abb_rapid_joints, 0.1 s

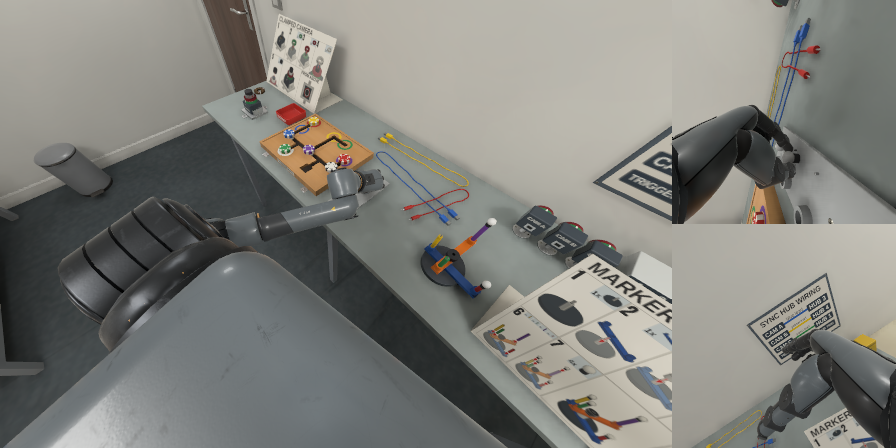R joints 7 68 38 126 -108 78 -82, 494 -276 500, 59 67 -45, 70 -70 -12, 96, tips 17 -13 122, 29 106 123, 6 107 125, -18 107 121. L joints 4 41 -29 102 2 -39 3, 599 276 32, 42 36 -83, -79 60 -13, 5, tips 15 -29 123, 24 -58 125, 6 -43 70, -13 -40 62. Torso joints 741. Base. Head 37 57. Camera 105 42 632, 43 33 -84, 61 -79 0
T_ROB_R: MoveAbsJ [6.6,68.3,38.0,126.2,-108.0,78.1,-82.4], vmax, fine, tool0;
T_ROB_R: g_MoveTo 96.0;
T_ROB_R: Set_thumb [16.8,-12.7,121.9];
T_ROB_R: Set_index [29.1,106.0,123.5];
T_ROB_R: Set_middle [5.6,107.0,124.6];
T_ROB_R: Set_ring [-18.0,106.8,121.1];
T_ROB_L: MoveAbsJ [4.1,40.8,-29.3,102.3,2.1,-38.8,3.2], vmax, fine, tool0;
T_ROB_L: g_MoveTo 5.3;
T_ROB_L: Set_thumb [15.3,-28.7,123.2];
T_ROB_L: Set_index [24.4,-57.6,124.6];
T_ROB_L: Set_middle [5.6,-43.5,70.5];
T_ROB_L: Set_ring [-13.2,-40.4,62.4];
Set_torso [741.1];
Set_base [0.0,0.0,0.0];
Set_head [37.4,57.4];

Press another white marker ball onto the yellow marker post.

T_ROB_L: MoveAbsJ [4.1,40.9,-29.2,102.5,2.2,-39.0,3.1], vmax, fine, tool0;
T_ROB_L: g_MoveTo 0.0;
T_ROB_L: Set_thumb [17.9,-40.2,120.3];
T_ROB_L: Set_index [23.5,-46.8,120.7];
T_ROB_L: Set_middle [5.6,-43.5,67.5];
T_ROB_L: Set_ring [-13.2,-40.4,59.4];
